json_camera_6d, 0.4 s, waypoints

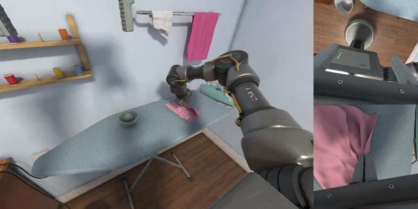R 201 -4 802, 40 43 81, 67 -74 6, 1. L -93 -94 133, 0 81 58, 88 -28 39, 110. Camera 1390, 0 -81 -58
{"right": {"position": [0.201, -0.004, 0.802], "rotation": [-0.622, -0.521, 0.584, 0.671, -0.739, 0.055], "gripper": 0.001}, "left": {"position": [-0.093, -0.094, 0.133], "rotation": [-0.483, -0.509, 0.712, 0.875, -0.281, 0.393], "gripper": 0.110}}

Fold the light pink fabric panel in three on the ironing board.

{"right": {"position": [0.179, -0.001, 0.784], "rotation": [-0.625, -0.517, 0.585, 0.656, -0.754, 0.034], "gripper": 0.002}, "left": {"position": [-0.093, -0.094, 0.133], "rotation": [-0.483, -0.510, 0.712, 0.876, -0.281, 0.393], "gripper": 0.110}}
